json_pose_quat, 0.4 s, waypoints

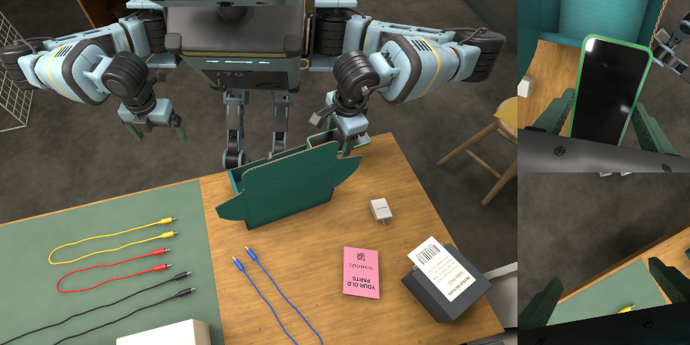R 395 -178 138, 0 0 -100, 0 100 0, 110. L 365 275 126, 0 0 -100, -91 -42 0, 72. Base. Camera 832 167 763, -49 -11 -87, -11 99 -7
{"right": {"position": [0.395, -0.178, 0.138], "rotation": [0.001, -0.001, -1.000, -0.001], "gripper": 0.110}, "left": {"position": [0.365, 0.275, 0.126], "rotation": [0.000, -0.842, 0.540, 0.001], "gripper": 0.072}, "base": [0.000, 0.000, 0.000]}

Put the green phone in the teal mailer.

{"right": {"position": [0.394, -0.177, 0.138]}, "left": {"position": [0.365, 0.276, 0.127], "gripper": 0.066}, "base": [0.027, -0.065, 0.016]}
